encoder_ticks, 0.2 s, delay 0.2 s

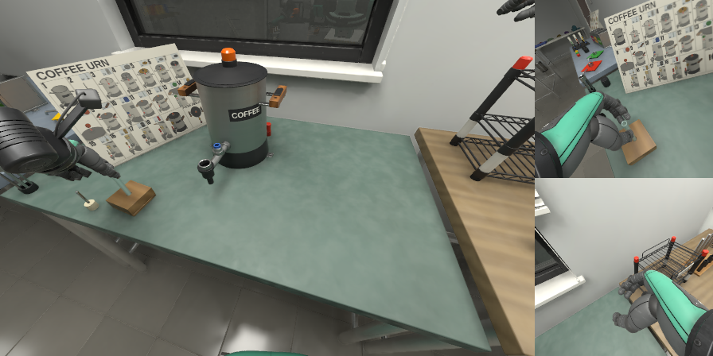R joints 151 66 -104 93 -104 83 -76, 623 -377 1135, 54 35 -77, 43 -90 -11, 35, tips 15 22 125, 24 71 126, 7 72 125, -10 40 66, -21 39 60. L joints 126 89 -111 128 46 -82 112, 518 389 858, 31 -11 -94, -47 -88 -5, 18, tips 15 -31 124, 23 -64 126, 6 -64 126, -10 -41 66, -21 -39 59. Torso joints 135. Base. Head 2 30. Camera 209 3 1169, 69 3 -72, 3 -100 -1
3765,2798,861,3110,860,2990,1183,35,15,22,125,24,71,126,7,72,125,-10,40,66,-21,39,60,3480,3055,780,3510,2572,1118,3321,18,15,-31,124,23,-64,126,6,-64,126,-10,-41,66,-21,-39,59,135,0,0,2048,2071,2394

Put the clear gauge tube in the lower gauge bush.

3765,2798,861,3111,860,2990,1183,35,15,22,125,24,71,126,7,72,125,-10,41,66,-21,39,60,3473,3055,777,3509,2565,1123,3326,2,15,-39,125,23,-55,125,6,-55,125,-10,-41,66,-21,-39,59,135,0,0,2048,2071,2394
